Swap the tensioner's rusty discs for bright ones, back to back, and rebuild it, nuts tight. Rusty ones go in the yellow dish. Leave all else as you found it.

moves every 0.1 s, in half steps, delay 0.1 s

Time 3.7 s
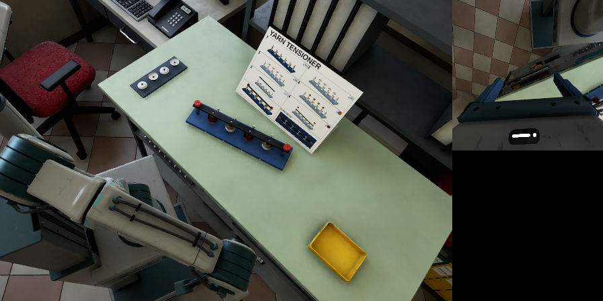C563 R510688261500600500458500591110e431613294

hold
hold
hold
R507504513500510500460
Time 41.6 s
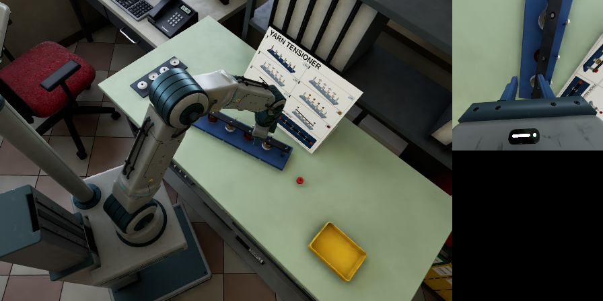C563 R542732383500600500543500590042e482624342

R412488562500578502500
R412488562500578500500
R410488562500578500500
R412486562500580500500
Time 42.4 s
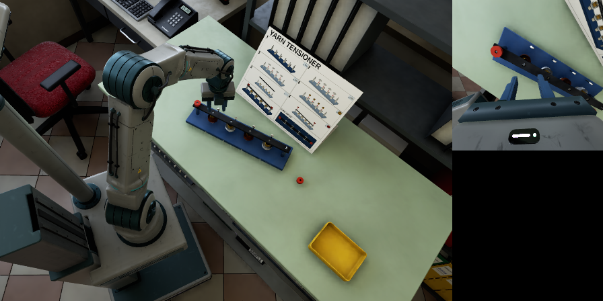C563 R504727410500600500600500497042e460622350

R423494553500572500500
R444510537500560502500
R468526521500550502500e444522541
R485528513500536500500e429528548
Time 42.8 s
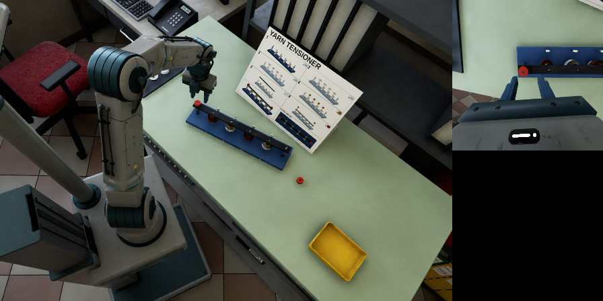C563 R492729418499600500588500453042e451624356

R489518509500516498500e449522531
R500512500e481510514
R504506496e496504504
Re498500500
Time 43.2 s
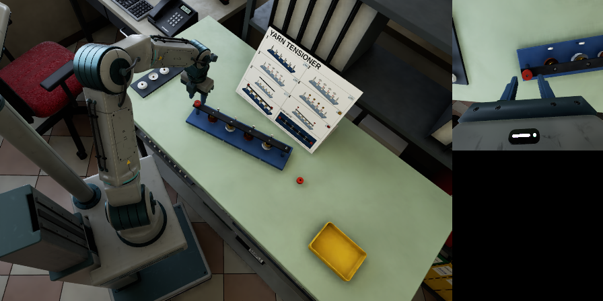C563 R491732419500600500584500446042e444627361

hold
hold
hold
R500512500e491508509
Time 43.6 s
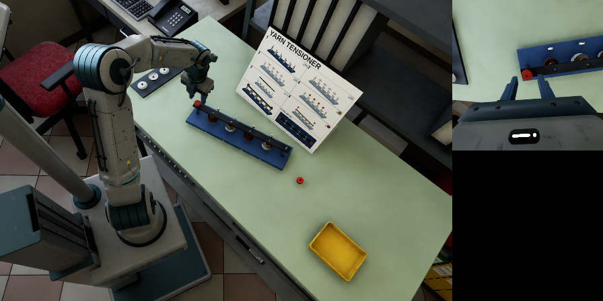C563 R491732419500600500585500447042e444627361

R500524502e482516520
R500530502e479520526
R500526502e480518522
R500516500e487512513
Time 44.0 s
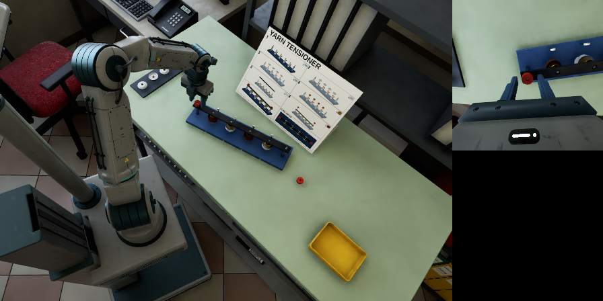C563 R491737419500600500585500447042e440631365

Re494504503
hold
R500500500502502500477
R500500500
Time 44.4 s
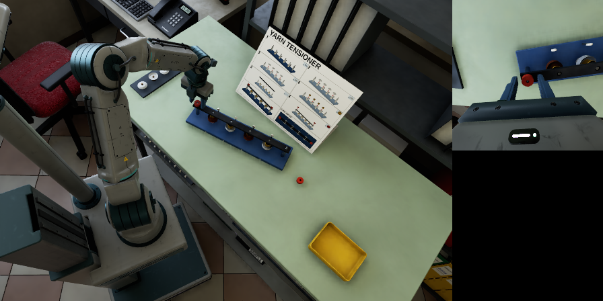C563 R491738420500600500584500446025e439632366

R500500500500500500500
hold
R500500500500500500493
R500500500500500500504
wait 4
R500500500500454500490
R500500500500406500500
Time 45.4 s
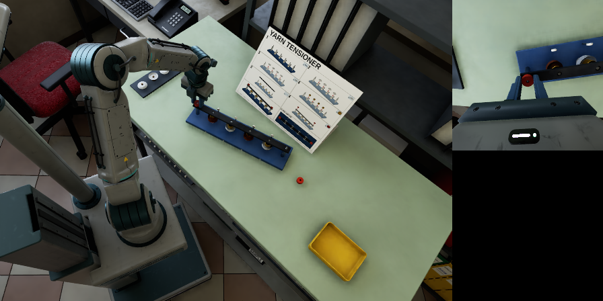C563 R491738420500600500590500457024e441631365

R500500498500386500500
R500500498500386500500
R500500498500388500500
R500500498500388500500
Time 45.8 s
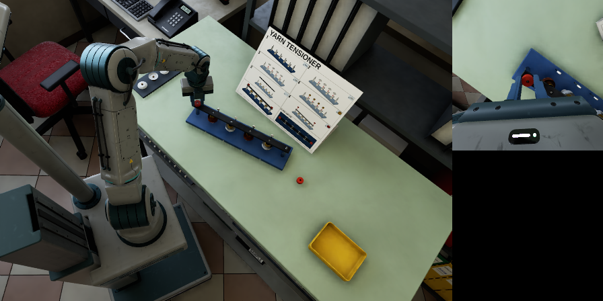C563 R490738420500600500592500538024e448628362

R500500498500386500500
R500500500500386500500
R500500500500386500500
R500500500500386500500
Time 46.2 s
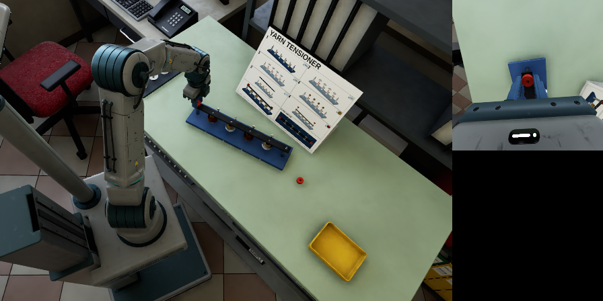C563 R490738420500600500533500594024e455626359

R500500500500388500500
R500500500500388500500e523498494
R500500500500386500500
R500500500500386500500
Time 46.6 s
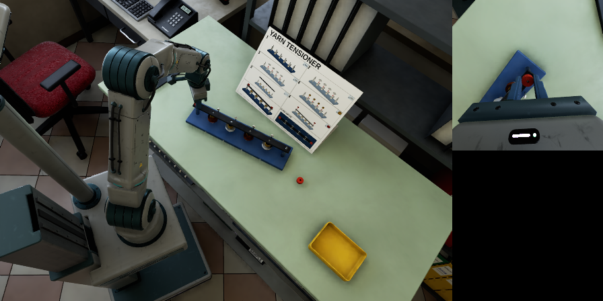C563 R490738419500600500453500588024e460625357

R500500500500386500500
R500500500500386500500
R500500500500386500500
R500500500500386500500
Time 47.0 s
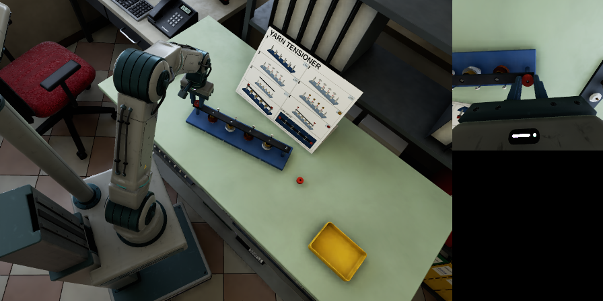C563 R491738419500600500403500523024e466625354

R500500502500388500500
R500500502500388500500
R500500502500386500500e521502494
R500500502500386500500
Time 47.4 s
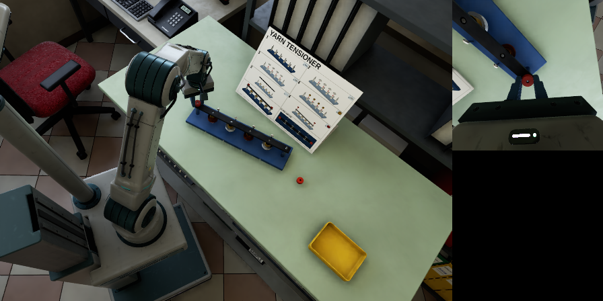C563 R491738419500600500417500444024e472625353

R498500500500386500500
R498500500500386500500
R498500500500386500500
R498500500500386502500
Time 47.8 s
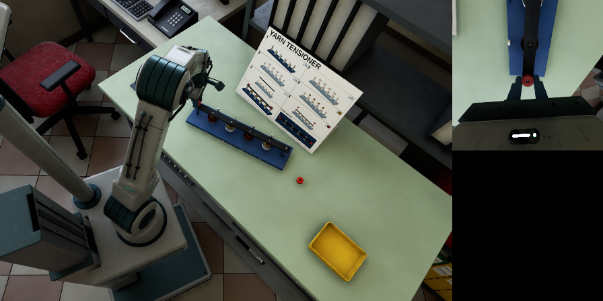C563 R491738419501600500487500401024e478626351

R498500500500386502500
R498500500502388502500
R498500500502388502500
R498500500502386502500e529508491
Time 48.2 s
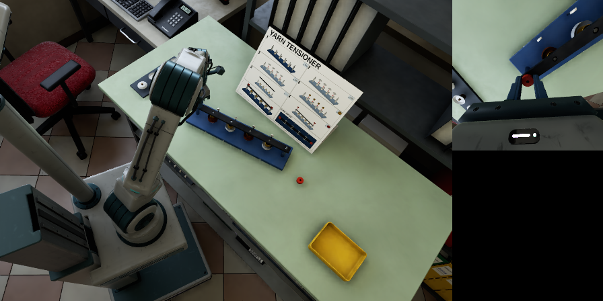C563 R491738420501600500565499424024e485628348

R498500500500386502500
R498500500500394502500
R498500500502434502500e533512489
R498500500500476502510
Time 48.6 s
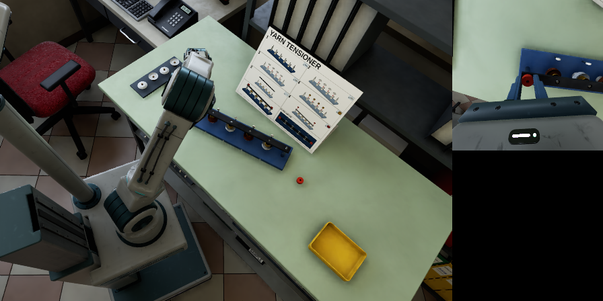C563 R491738420501600500599499483024e491630347

R498500500500496502509
hold
R500500498
R500500498500508500500
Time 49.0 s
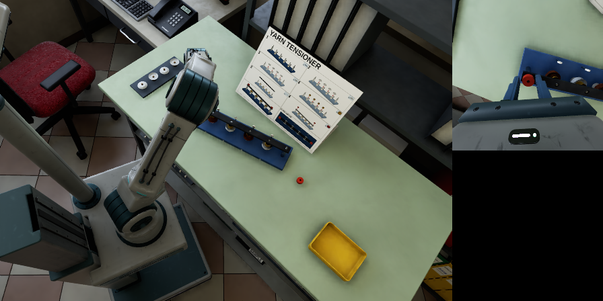C563 R491738420500600500599500485033e491630347

R500500500500546500500
R500500500500588500500
R500498500500610500500
R500498500500614500500
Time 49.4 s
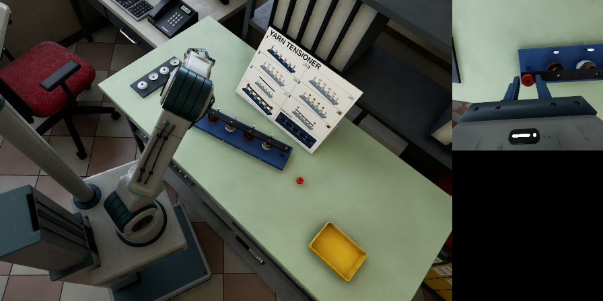C563 R490738420500600500577500437033e487629348

R500500500500614500500
R500500500498614500500
R500500498498614500500
R500500500500612500500
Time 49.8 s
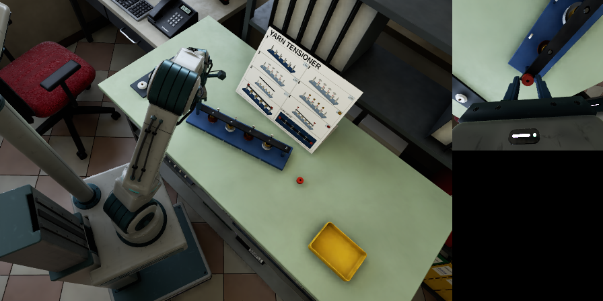C563 R490738419500600500504500400033e480627350

R500500500500612498500
R500500500498614500500
R500500500498614500500
R502498498500614500500
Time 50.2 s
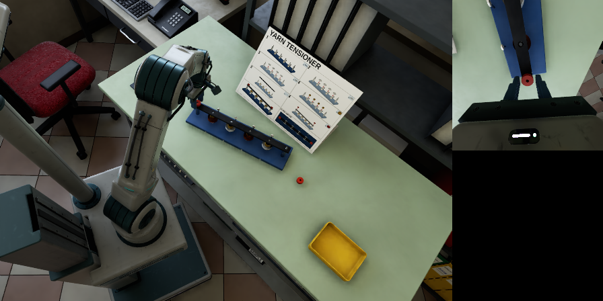C563 R491738420500600500429500430033e474626352

R500498498500614500500
R500500500500612500500
R500500500498612500500
R500500500498614500500
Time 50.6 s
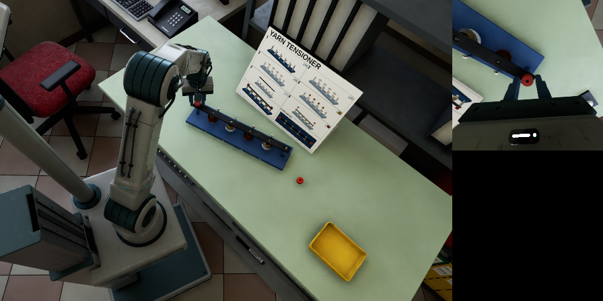C563 R491738419500600500400500506033e469625354

R500500500500614500500e467500513
R500500500500614498500
R500500500500612498500
R500500500500612500500
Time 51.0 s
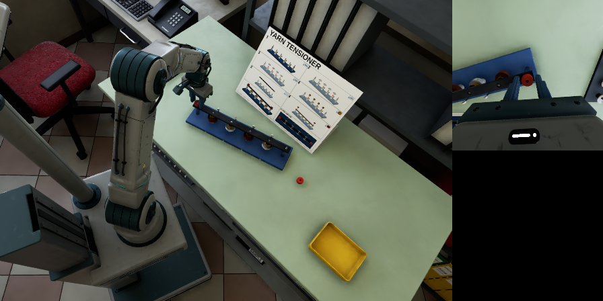C563 R490738420500600500438500578033e462625356

R502500498500614500500
R500500500500614500500
R500500500500614500500
R500500500500612500500
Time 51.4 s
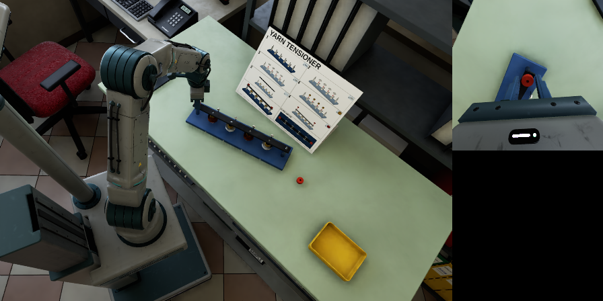C563 R490738420500600500517500599033e457626358

R500498500500612500500
R500500500500614500500
R502500500500614500500
R502500500500612500500
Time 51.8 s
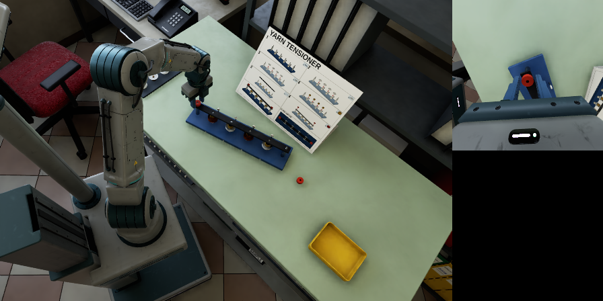C563 R491738420500600500584500554033e451627361

R500498498500612498500
R500500498500614498500
R500500500500614500500e460516518
R500500500500606500500
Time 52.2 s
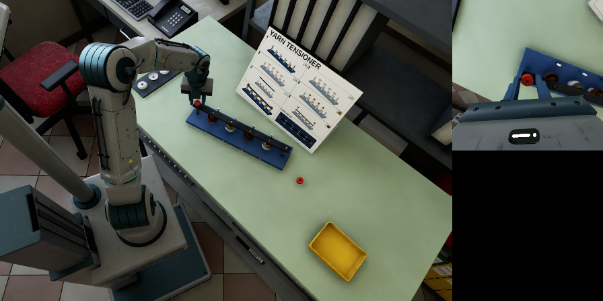C563 R491738419500600500596500473033e444630364

R498500500500566500500e466514515
R500500500500524500500
hold
R502500500500500500486
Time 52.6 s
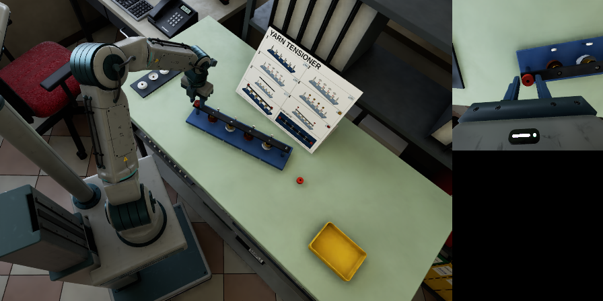C563 R491738420500600500584500446033e439632366

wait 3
R500500498500500500494
hold
hold
R500500498500454500500
R500500498500406500500
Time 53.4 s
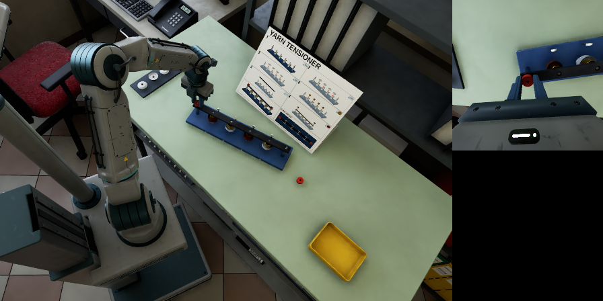C563 R491738420500600500586500449023e441631365

R500500498500388500500
R500500498500386500500
R500500498500386500500
R500500498500386500500
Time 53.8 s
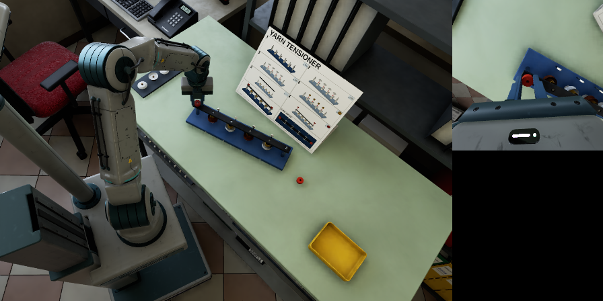C563 R490738420500600500596500528023e448628362

R500500498498386500500
R500500498498386500500
R500500500500386500500
R500500500500388502500
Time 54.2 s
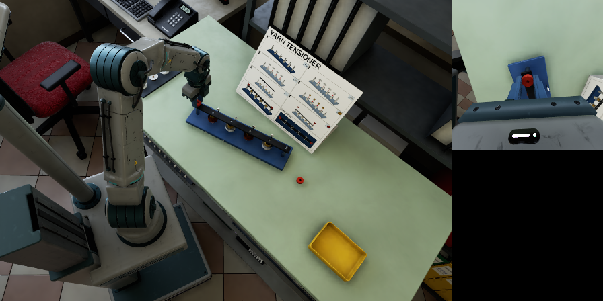C563 R490737420500600500543500590023e455626359

R502500500500388502500
R502500500500386500500e523498492
R502500500500386500500
R502500500500386500500
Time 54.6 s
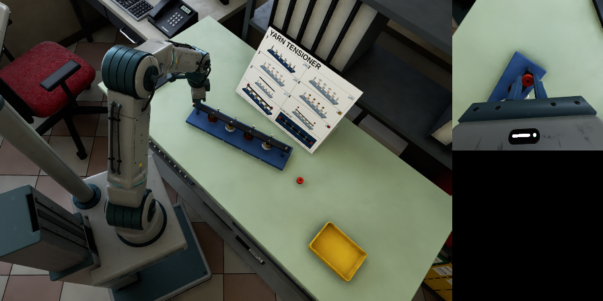C563 R490737419500600500462500592023e460625357

R500500500500386500500
R500500500500386500500
R500500502500386500500
R500500502500388500500
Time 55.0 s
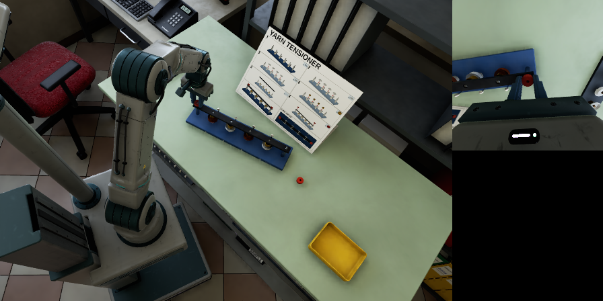C563 R491737419500600500406500533023e466625354

R500500502500388500500
R500500502500386500500
R500500502500386502500
R500500502500386502500e521502492
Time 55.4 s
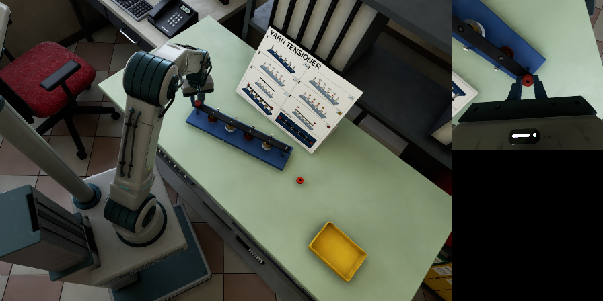C563 R491737419500600500412500453023e472625352

R498500502500386502500
R498500500502386500500
R498500500502386502500
R498500500500388502500
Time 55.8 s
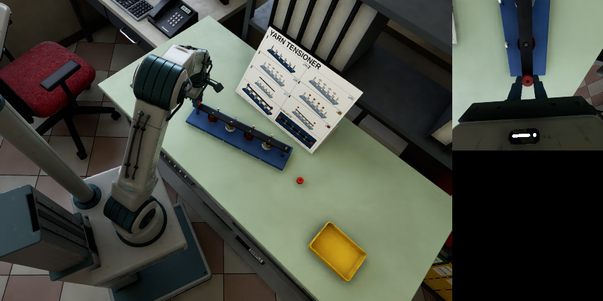C563 R491737419500600500477500403023e477626350

R498500500500388500500
R498500500500386500500
R498500500500386502500
R498500500500386502500
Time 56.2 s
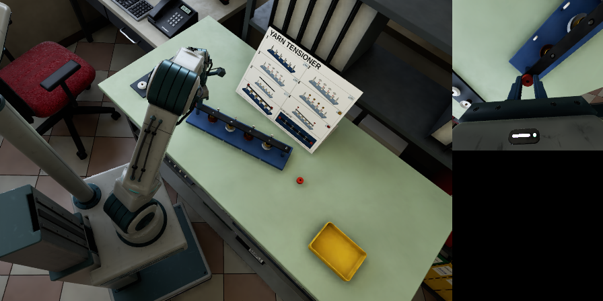C563 R491737420501600500556500417023e484628348

R498500500500386502500
R498500500500394502500
R498500500502434502500
R498500500502476502510
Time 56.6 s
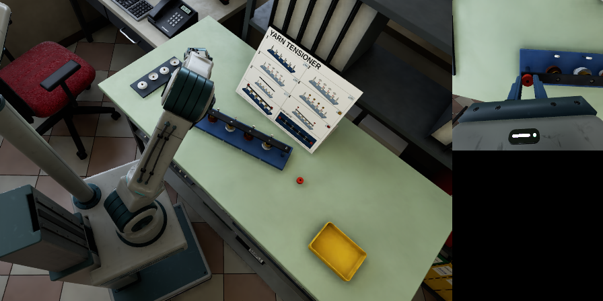C563 R491737420500600500598500481023e491630347

hold
R498500498500500500500
R500500498
R500498500500508500500
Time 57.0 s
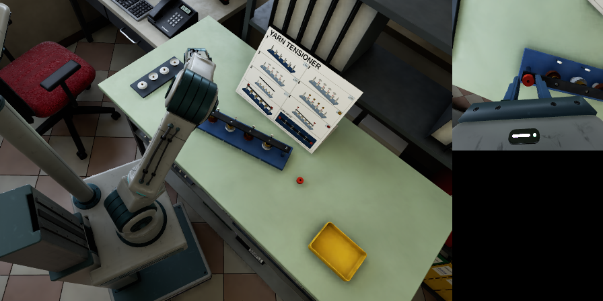C563 R490737419500600500599500486033e491630346

R502500500500546500500
R500500500500588500500
R498500500500610500500
R500500500500614500500
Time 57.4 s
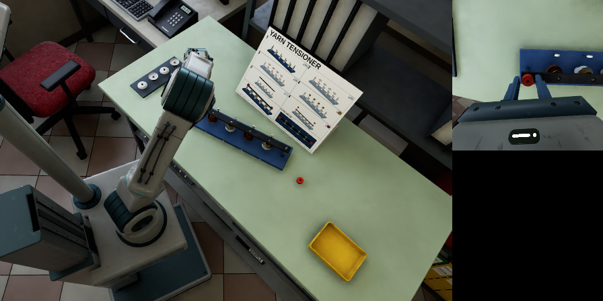C563 R490737420500600500584500445033e486628348

R502500500500614500500
R500498500498614500500
R500498498498614500500
R500500500500614500500
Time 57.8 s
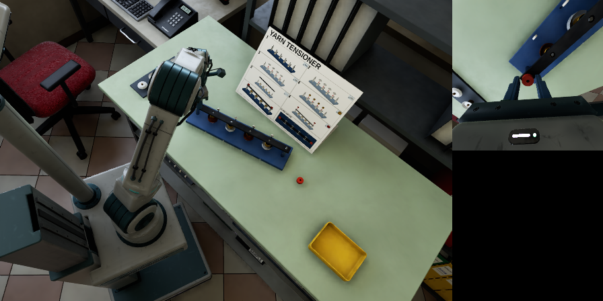C563 R490737420500600500515500401033e480627350

R500500500500612500500
R500500500500612500500
R500500500500614500500
R500500498498614500500
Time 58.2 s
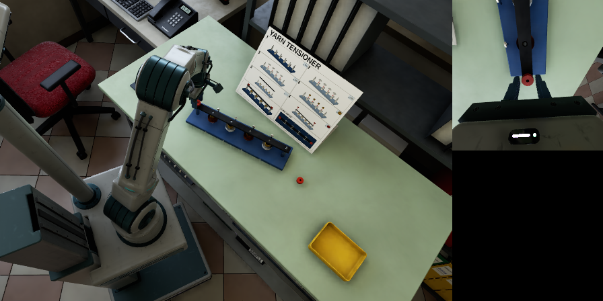C563 R491737420500600500437500423033e474626351

R500500498498614500500
R500500500500614500500
R500498500500612500500
R500498500500612500500
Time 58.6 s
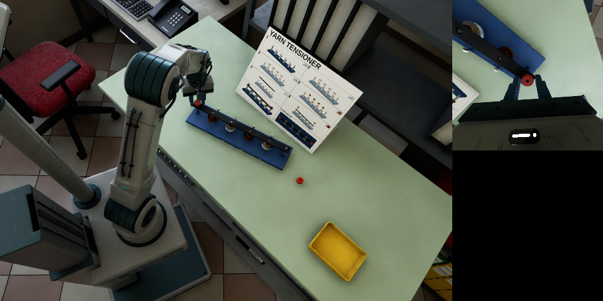C563 R491737419500600500400500496033e468625353

R500500500498614500500
R500500500498614500500e467500513
R500500500500612500500
R500500500500612498500
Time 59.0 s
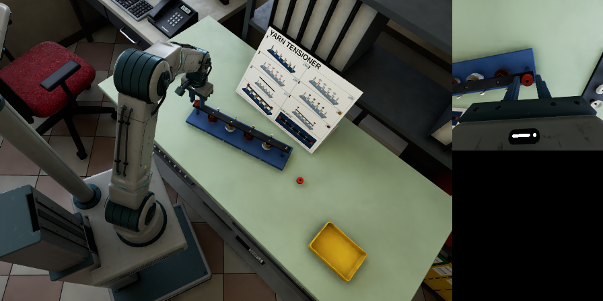C563 R491737420500600500430500571033e462625356

R502500498500614500500
R502500500500614500500
R500500500500614500500
R500500500500612500500
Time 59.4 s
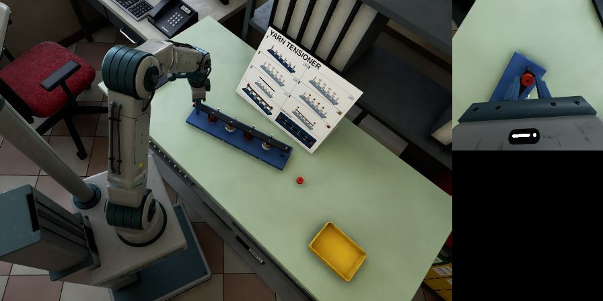C563 R491737420500600500506500600033e457626358

R500500500500612500500
R500500500500614500500
R500500500500614500500
R500500498500614498500
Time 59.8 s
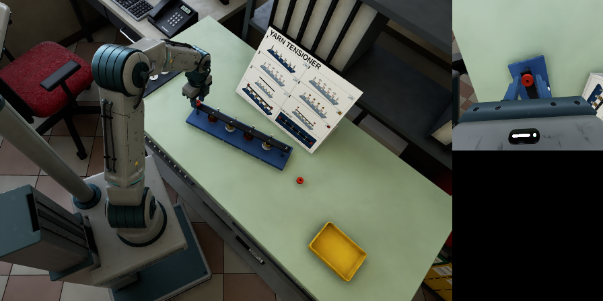C563 R491737420500600500578500562033e451627360

R500498498500614498500
R500500500500612500500e462514517
R500500500500612500500
R500500500500606500500e458518520
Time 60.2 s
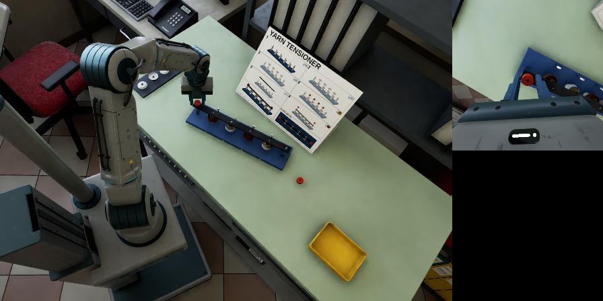C563 R491737419500600500599500484033e443630363

R500498500500568500500
hold
hold
R500500498500500500486
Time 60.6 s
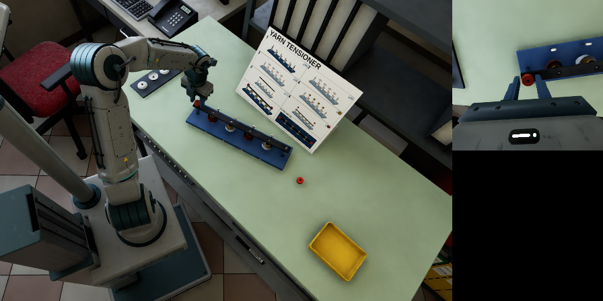C563 R491737420500600500584500446033e440631365

hold
hold
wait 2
R500500500500498500493
R500500500500498500504
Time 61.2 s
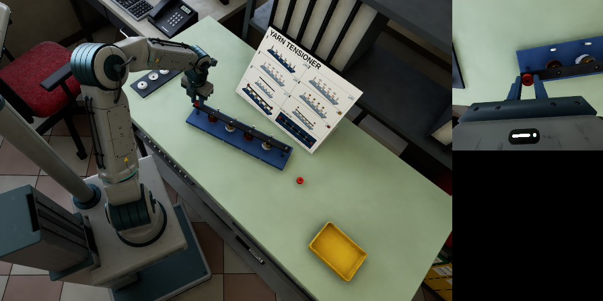C563 R490737419500600500584500446024e440631365

hold
hold
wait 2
R500500500500454500500
R500500500500408500500
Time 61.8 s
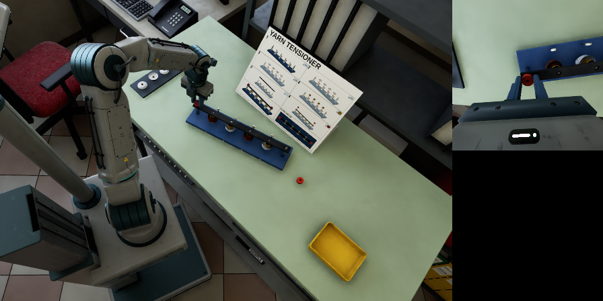C563 R490737420500600500590500457024e441631365

R500500500500388500500
R500500500500386500500
R500500500500386500500
R500500500500388500500
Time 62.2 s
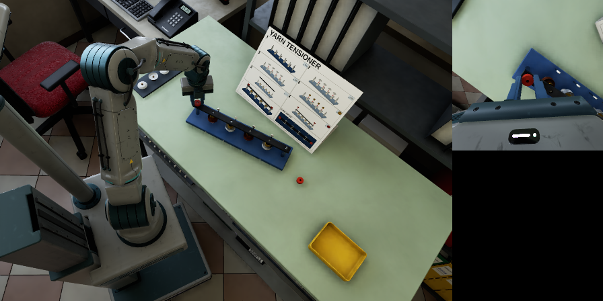C563 R490737420500600500592500538024e448628361

R500500500500388500500
R500500500500386500500
R500500500500386500500
R500500500500386500500e523496492
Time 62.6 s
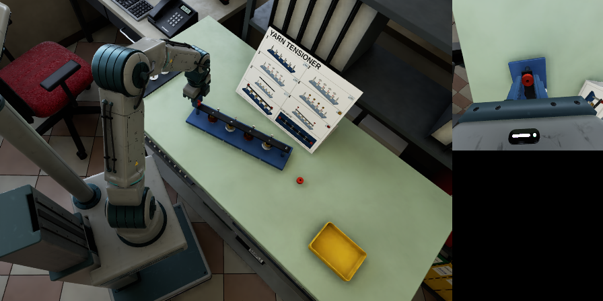C563 R490737419500600500534500594024e455626358

R500500500500386500500
R500500500500386500500
R500500500500388500500
R500500500500388500500
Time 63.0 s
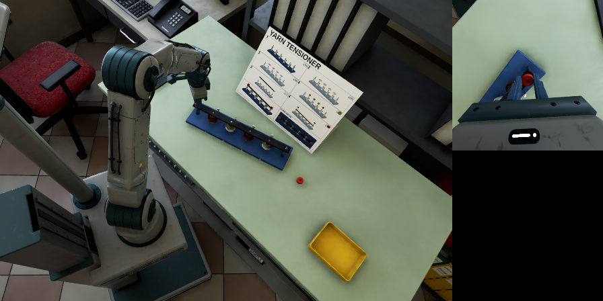C563 R490737419500600500453500588024e460625356

R500500500500386500500
R500500500500386500500
R500500500500386500500
R500500500500386500500
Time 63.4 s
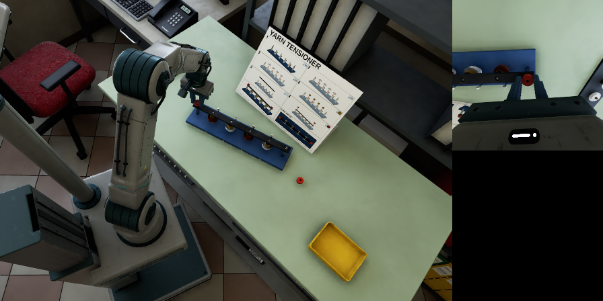C563 R491737419500600500403500523024e466625354

R500500500500386500500
R500500500500388500500e521502494
R500500500500388500500
R498500500500386500500
